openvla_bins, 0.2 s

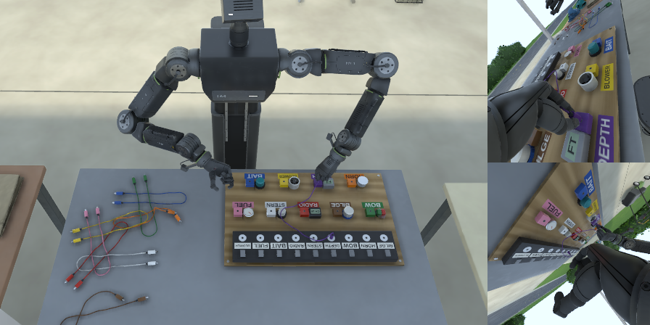R -65 95 1482, 35 85 -40, 77 -1 64, 30, tips 13 6 97, 14 62 92, 5 36 62, -8 33 56, -17 33 50. L 301 61 1692, -9 60 80, 73 -50 46, 3, tips 12 -27 104, 13 -47 106, 5 -38 53, -8 -35 47, -18 -35 43. Base. Camera 1436, 3 -61 -79

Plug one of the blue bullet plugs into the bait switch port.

93 130 139 158 170 139 62 128 136 127 128 125 128 128 128 128 128 128 128 128 128 128 128 130 131 128 128 128 0 128 128 128 128 128 128 128 128 128 128 128 128 128 128 128 128 128 128
